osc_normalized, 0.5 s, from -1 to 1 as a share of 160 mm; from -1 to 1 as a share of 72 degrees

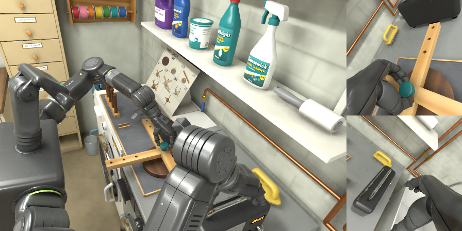R 439 -401 333, 0 0 -100, 100 0 0, 96, tips 15 -12 123, 21 106 124, 4 106 125, -13 107 122, -28 104 102. L 501 30 113, 0 0 -100, -71 71 0, 29, tips 16 -24 124, 23 -68 125, 6 -68 125, -9 -41 57, -21 -41 53. Base. Camera 167 -611 762, 41 72 -57, 89 -44 8

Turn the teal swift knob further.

[-0.002, -0.003, 0.000, 0.000, 0.000, 0.000, -1.00, 0.000, 0.000, 0.000, 0.000, 0.000, 0.000, 0.000, 0.000, 0.000, 0.000, 0.000, 0.000, 0.000, 0.000, 0.000, 0.000, 0.000, 0.000, 0.003, -0.002, -0.714, 0.70, -0.008, -0.003, -0.001, 0.000, 0.000, 0.000, 0.000, 0.000, 0.000, -0.001, -0.007, -0.007, -0.001, -0.006, -0.011, 0.000, 0.000, 0.000]
